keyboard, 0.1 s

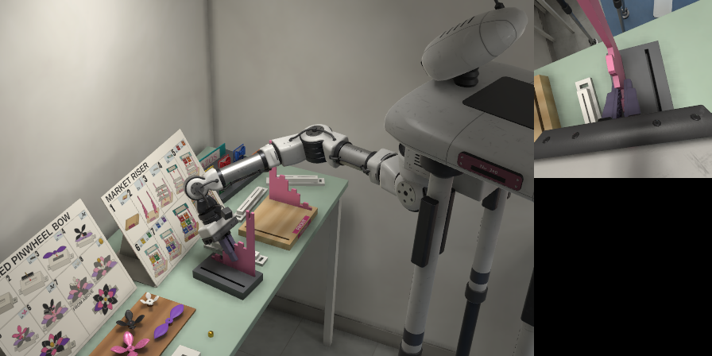R -91 1262 1563, 47 82 -31, -55 0 -83, 6. Base. Camera 2113, 0 54 84, 100 0 0

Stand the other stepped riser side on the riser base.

> r10 x6
